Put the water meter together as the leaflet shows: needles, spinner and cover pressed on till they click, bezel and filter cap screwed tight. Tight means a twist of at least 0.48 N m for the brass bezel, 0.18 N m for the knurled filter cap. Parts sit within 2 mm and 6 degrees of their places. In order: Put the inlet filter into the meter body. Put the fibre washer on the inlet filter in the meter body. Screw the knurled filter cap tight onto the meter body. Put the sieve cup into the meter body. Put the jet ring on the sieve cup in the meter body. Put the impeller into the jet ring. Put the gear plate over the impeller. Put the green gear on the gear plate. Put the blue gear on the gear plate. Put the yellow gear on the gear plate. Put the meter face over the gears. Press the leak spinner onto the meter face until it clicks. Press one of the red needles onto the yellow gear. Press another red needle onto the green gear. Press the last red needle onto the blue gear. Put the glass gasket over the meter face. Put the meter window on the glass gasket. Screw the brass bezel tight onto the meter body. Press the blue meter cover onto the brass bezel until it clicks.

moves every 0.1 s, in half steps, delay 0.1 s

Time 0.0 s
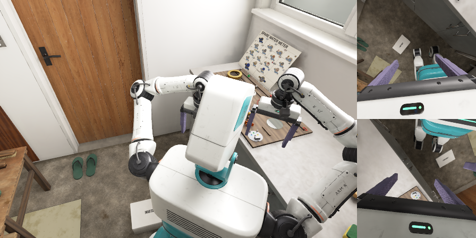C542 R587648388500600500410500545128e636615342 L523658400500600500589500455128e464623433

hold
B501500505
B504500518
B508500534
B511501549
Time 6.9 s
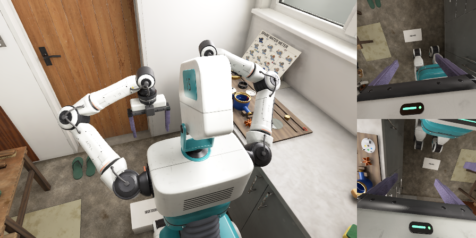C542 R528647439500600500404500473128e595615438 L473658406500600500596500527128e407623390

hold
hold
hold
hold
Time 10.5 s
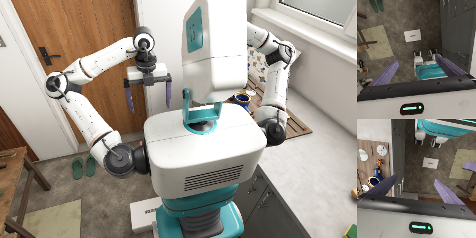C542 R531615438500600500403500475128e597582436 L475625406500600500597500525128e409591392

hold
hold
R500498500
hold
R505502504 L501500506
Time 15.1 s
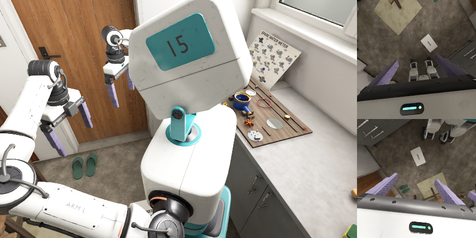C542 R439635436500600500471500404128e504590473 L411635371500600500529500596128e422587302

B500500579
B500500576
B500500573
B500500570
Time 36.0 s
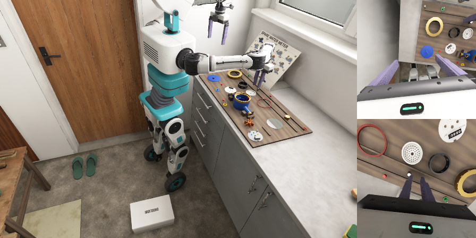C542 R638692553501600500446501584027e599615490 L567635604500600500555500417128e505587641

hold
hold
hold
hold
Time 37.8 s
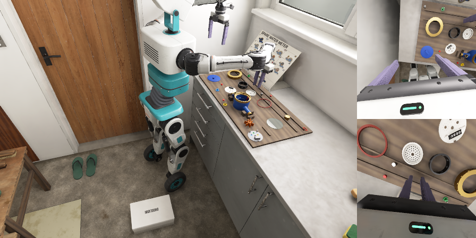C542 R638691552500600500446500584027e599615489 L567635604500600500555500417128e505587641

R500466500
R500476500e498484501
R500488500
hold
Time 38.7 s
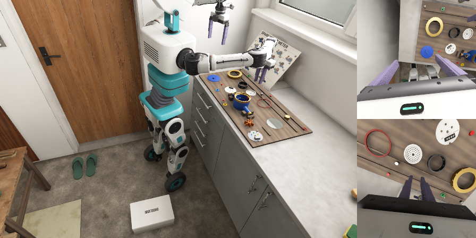C542 R638684552500600500445500584027e598611488 L567635604500600500555500417128e505587641

R506492431
R509494423
R509498427
R506504447
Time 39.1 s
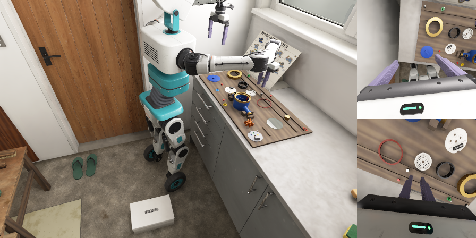C542 R639683538500600500445500584027e597611476 L567635604500600500555500417128e505587641

R502510470
R501508488
hold
R500500500
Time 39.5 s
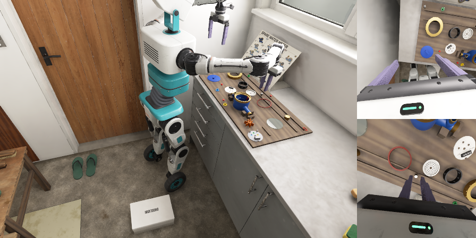C542 R640684531500600500445500584027e595612470 L567635604500600500555500417128e505587641

hold
R500502500
R502514499
R502528499
R502538499
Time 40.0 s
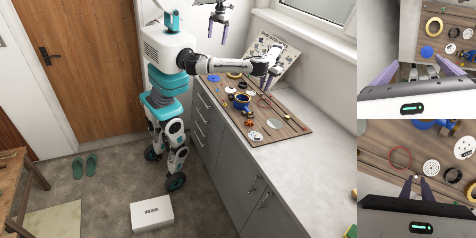C542 R640685530500600500446500584027e595612470 L567635604500600500555500417128e505587641

R502540499
R500530500
R500514500
hold
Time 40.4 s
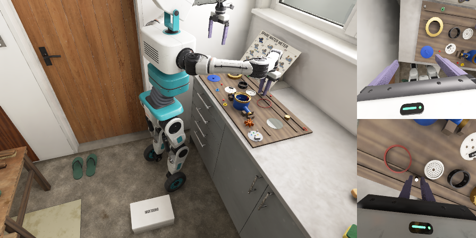C542 R641693530500600500446500584027e596615471 L567635604500600500555500417128e505587641

hold
R500500500500500500482
hold
hold
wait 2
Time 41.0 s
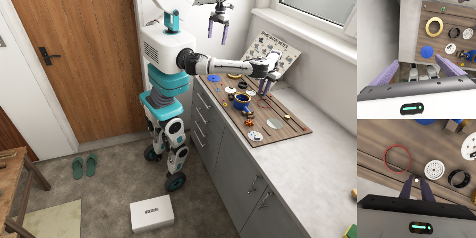C542 R641694530500600500446500584019e596615471 L567635604500600500555500417128e505587641

hold
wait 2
R500482500
R493464499e495476496
R460446494e488470473
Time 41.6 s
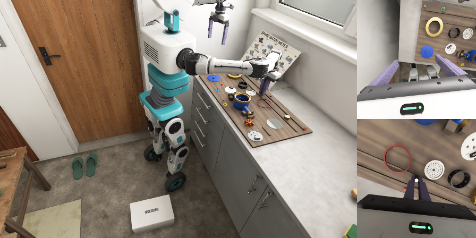C542 R641692530500600500445500584012e596615471 L567635604500600500555500417128e505587641

R426436485498502501500
R403438479
R388446478
R383452476
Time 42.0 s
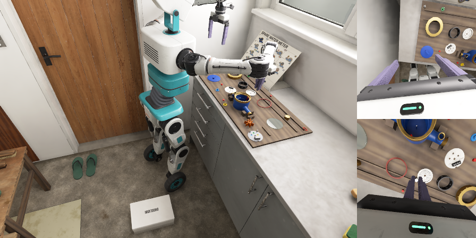C542 R627680528501600500446501584012e592610461 L567635604500600500555500416128e505587641

R381460477501502502500
R386480477
R396502479
R433522486
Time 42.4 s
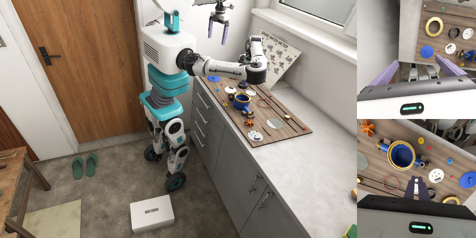C542 R602672523502600500447500585012e585610449 L567635604500600500555500417128e505587641

R472530494e495504491
R493524499
hold
hold
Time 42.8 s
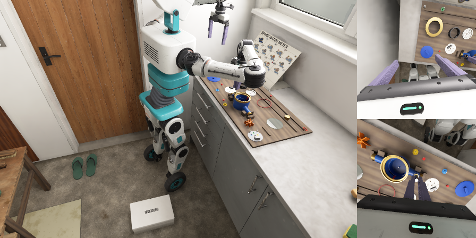C542 R593676521501600500447500585012e583611446 L567635604500600500555500417128e505587641

hold
R499510498
R501522497498498501500
R501524497
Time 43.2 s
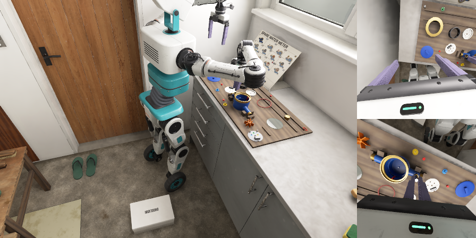C542 R593677521500600500447500585012e583612446 L567635604500600500555500417128e505587641

R500520500
R500518500
R500518500
R499518498
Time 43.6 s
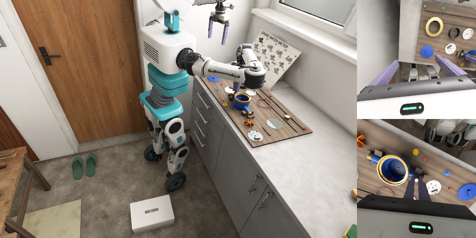C542 R593682521500600499446501584012e584613447 L567635604500600500555500417128e505587641

R499514498
hold
hold
hold
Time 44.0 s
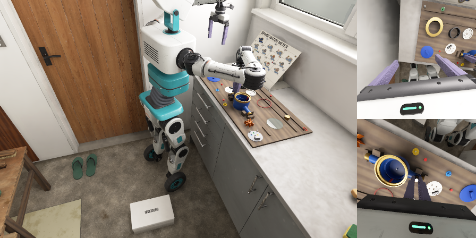C542 R593685521500600500446500584012e584614446 L567635604500600500555500417128e505587641

R500504500500500500507
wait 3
R498504501
hold
R498496501
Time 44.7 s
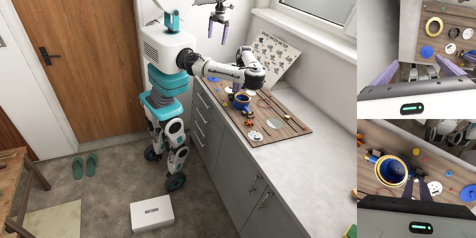C542 R593685520500600500446501584019e583614446 L567635604500600500555500417128e505587641

R498482501
R505458497501506502500
R513436491501518502500
R533442473501538502519
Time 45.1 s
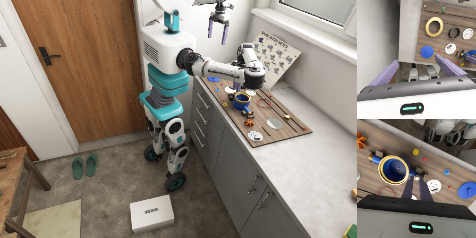C542 R594678520499600500449500586019e583613446 L567635604500600500555500417128e505587641

R563466448499566503500
R581488434500584504500
R582498433503592505500
R576504439502594504500
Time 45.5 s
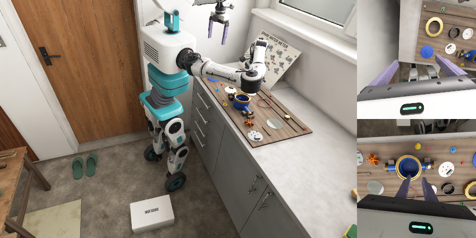C542 R607672509497600502498498600038e579614441 L567635604500600500555500417128e505587641

R572506444501594502500
R569508447503594501500
R568510450504594500500
R567512451504594498500
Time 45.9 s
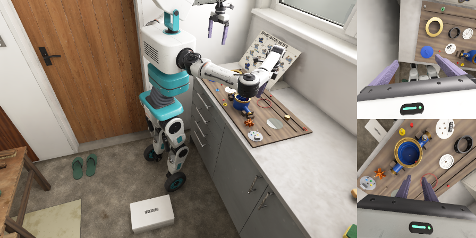C542 R623673497497600507565497576038e576617437 L567635604500600500555500417128e505587641

R565514452504594498500
R565516452505594497500
R567516451504594495500
R566514449503594494500e497496499 Le500502500
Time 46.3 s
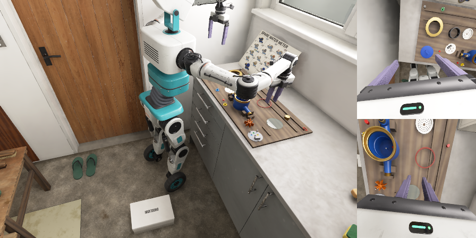C542 R637676486504599510599495515038e574618436 L567635604500600500555500417128e505587641

R567514446503594494500e502492504
R568514445503594494500
R569518443502596495500
R575518440499594494500
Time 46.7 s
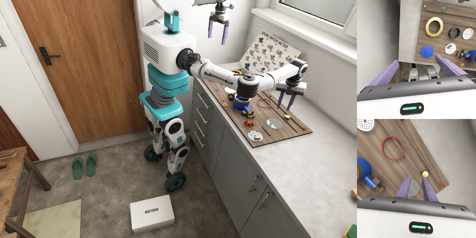C542 R652680474513599506584492446038e575617436 L567635604500600500555500417128e505587641

R579518435498594492500
R581520432498590492500
R580522433498580492500
R565522447497560495500
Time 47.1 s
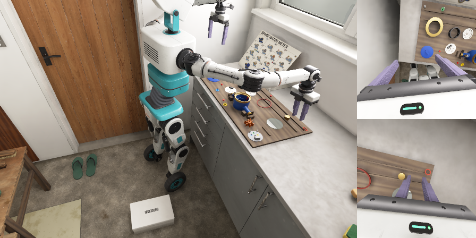C542 R669684459517598495529490405038e582616445 L567635604500600500555500417128e505587641

R541522467498536496500
R523518483498518496500
hold
hold
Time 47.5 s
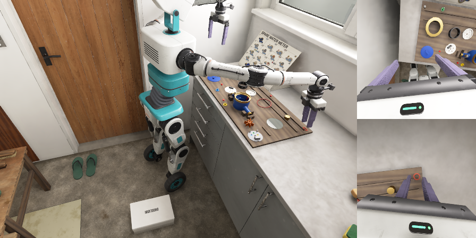C542 R677688453517598490505489401038e590617456 L567635604500600500555500417128e505587641

hold
hold
R503512496502508499500
R505524493505516497500
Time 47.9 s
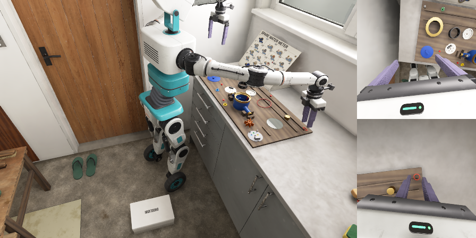C542 R677688453518598489504488401038e590617456 L567635604500600500555500417128e505587641

R506534494507520496500
R507536496507518496500
R505528497504512498500
R502514499
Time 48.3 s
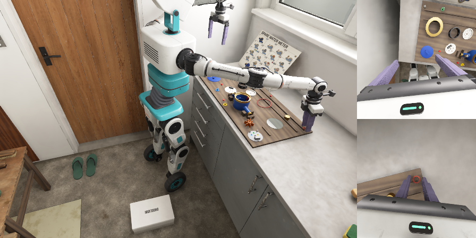C542 R678695451519598491491493401038e591620457 L567635604500600500555500417128e505587641

hold
R500500500
hold
R500500500500500500486
hold
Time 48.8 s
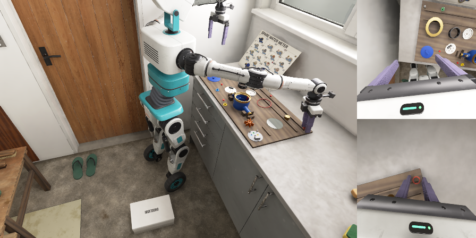C542 R678696451519598491489493401038e591621458 L567635604500600500555500417128e505587641

R500500500
hold
hold
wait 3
R498486501
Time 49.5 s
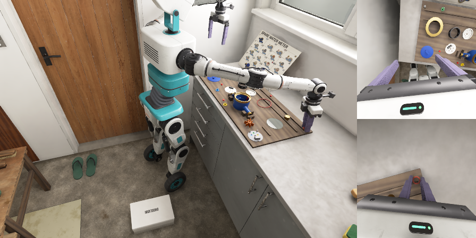C542 R678696451519598491489493401027e591621458 L567635604500600500555500417128e505587641

R494472506
R476466519501506497500
R457466534500510496500
R441468547499512494500e453482432
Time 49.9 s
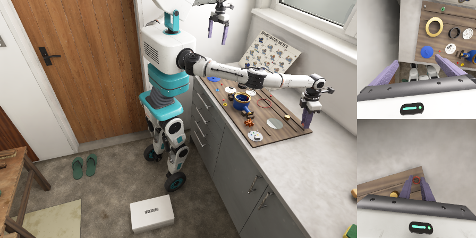C542 R675690455520598491487493401027e588618453 L567635604500600500555500417128e505587641

R430472560501518493500e455492440
R419476568501522493500e457504448
R415476570500526491500e466508462
R413476571499528489500e475506475
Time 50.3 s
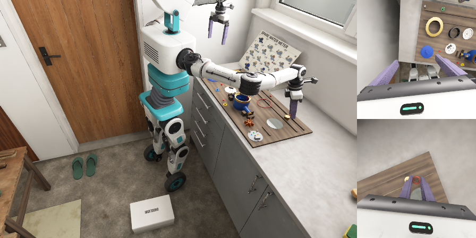C542 R659684468525596487473494404027e578617440 L567635604500600500555500417128e505587641

R411476572499530489500
R411476572497532490500
R413476571497532490500
R413476571496532488500
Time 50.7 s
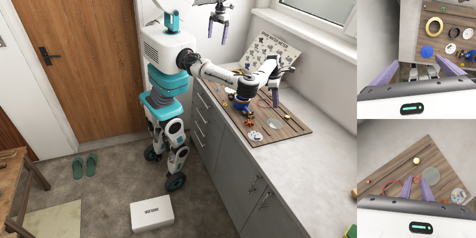C542 R640679483531593479451496413027e575618436 L567635604500600500555500417128e505587641

R411478570494532489500
R409482571494532492500e546462561
R409488571494532492500e551456579
R409492571494530492500
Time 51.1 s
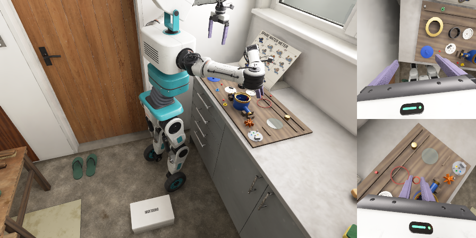C542 R621674499533589468432499427027e582613445 L567635604500600500555500417128e505587641

R406498575493526495500e549454610
R410504573494524497500e537436621
R417510565494520497500e522434622
R431518553495516498500e511450605
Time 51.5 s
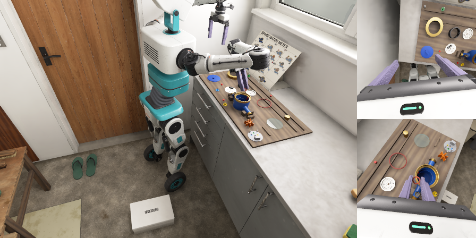C542 R602674514531585458419500441027e592602467 L567635604500600500555500417128e505587641

R456526532498510501500e505478570
R481524515501506502500
R494514506
hold
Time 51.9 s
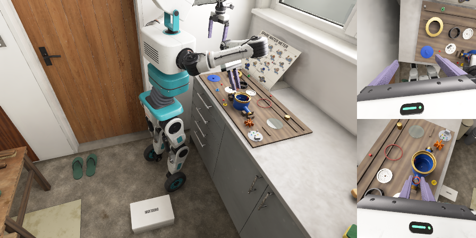C542 R594678520529584454416500446027e594595483 L567635604500600500555500416128e505587641

hold
hold
R500512500498492501500
R500522500498484501500
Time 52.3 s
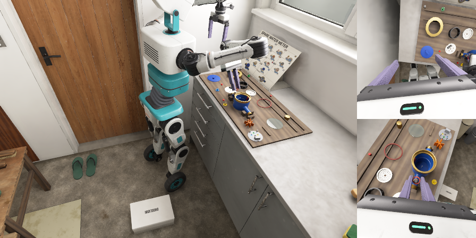C542 R594679520529584454416500446027e594596483 L567635604500600500555500417128e505587641

R500526500500486500500
R500526500
R500522500
R500518500
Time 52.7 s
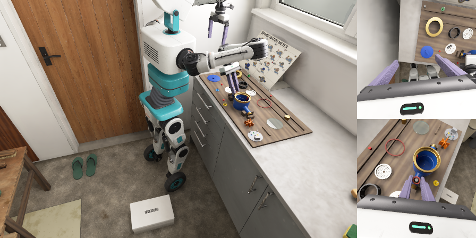C542 R594684520533584456420499439027e595598484 L567635604500600500555500417128e505587641

R500516500
R500516500
hold
hold
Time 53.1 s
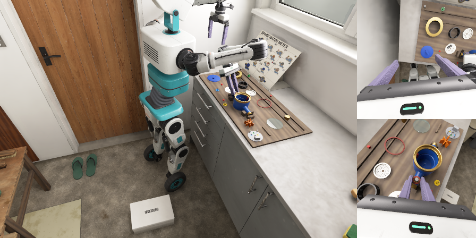C542 R594686520533584456420500439027e595600485 L567635604500600500555500417128e505587641

hold
R502506499501500502510
R502506499501500502506
hold
hold
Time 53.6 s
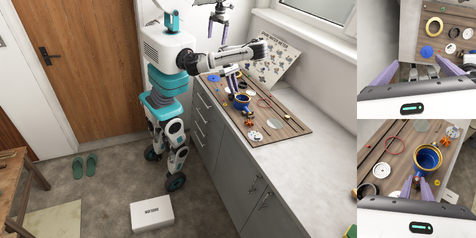C542 R594687520533584456420499439027e595600485 L567635604500600500555500417128e505587641

R502506499500500500500
R500500500
R498496501
R500484500
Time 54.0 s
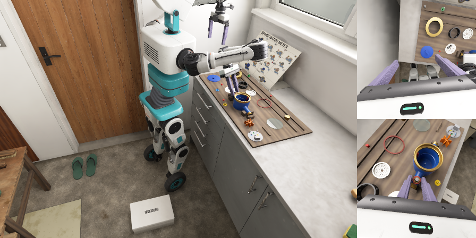C542 R594688520533584456420499439033e596600485 L567635604500600500555500417128e505587641

R500472500
R500454500501498502500
R505440497501494502507
R533442480505482504500
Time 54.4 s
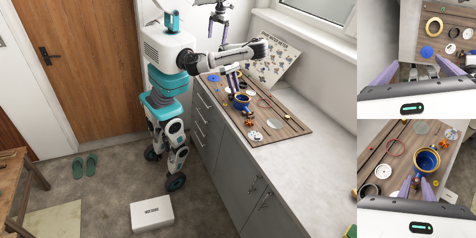C542 R594681520533584457421499439033e594597483 L567635604500600500555500417128e505587641

R562454463509472509500
R583478447512464514500
R591496440513456516500e447552358
R592506439511452517500
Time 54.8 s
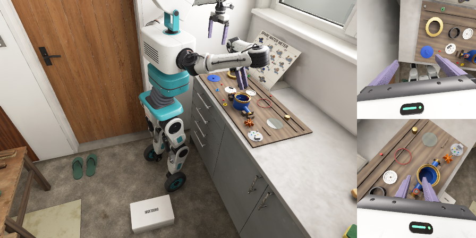C542 R605672513534589469434499425040e588599460 L567635604500600500555500416128e505587641

R591508440510448519500
R591512440510446522500
R590516439508444523500
R589520437505446522500
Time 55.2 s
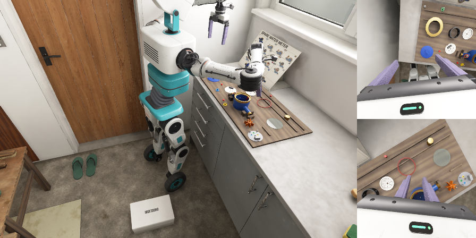C542 R625673500527596490467499406040e577612438 L567635604500600500555500417128e505587641

R587524438502448521500
R587524438500450521500
R587522438499454519500
R582524441497460515500
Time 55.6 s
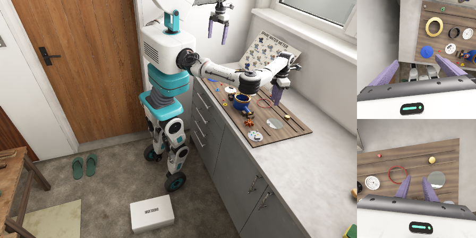C542 R644678486511599500506500400040e578614439 L567635604500600500555500417128e505587641

R572526448495468512500
R551524464497480506500
R531520481497490504500
R515512494
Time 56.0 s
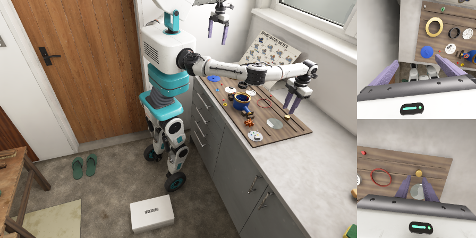C542 R658683474500600500529500404040e587612451 L568635604500600500555500417128e505587641

R505504502499498498500
hold
hold
R503510501
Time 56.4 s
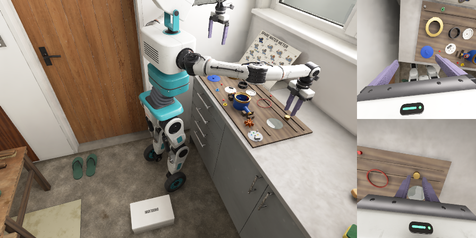C542 R660685473500600500531500405040e588612454 L567635604500600500555500417128e505587641

R503522501
R503532501
R503538501
R501536502
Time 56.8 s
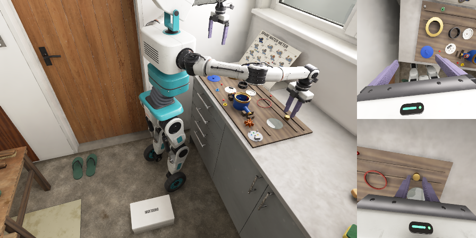C542 R661689474500600500531500405040e589614454 L567635604500600500555500417128e505587641

R500528500
R500516500
R500508500
hold
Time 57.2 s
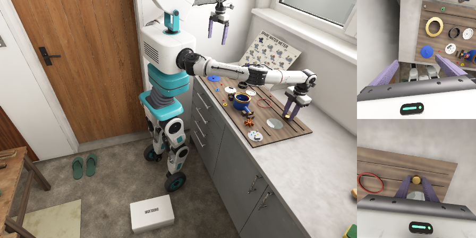C542 R661695474500600500531500405040e589616455 L567635604500600500555500417128e505587641

hold
R500500500500500500480
hold
hold
hold
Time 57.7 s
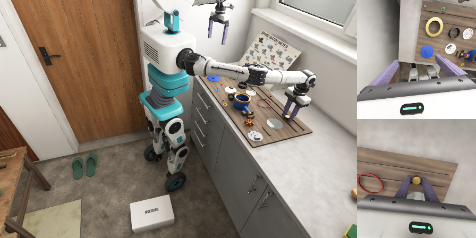C542 R661696474500600500531500405039e589616455 L567635604500600500555500417128e505587641

hold
hold
R500500500500500500493
R500500500500500500504
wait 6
R498482501500496500500
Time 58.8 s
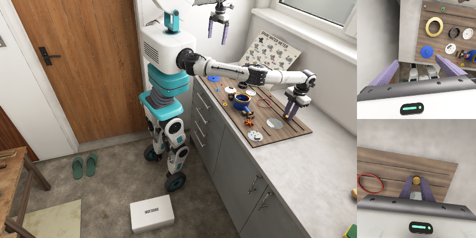C542 R661696474500600500531500405026e589616455 L567635604500600500555500417128e505587641

R492464506500486500500
R469452523500456500500
R446450538498424501500
R437456543498406501500
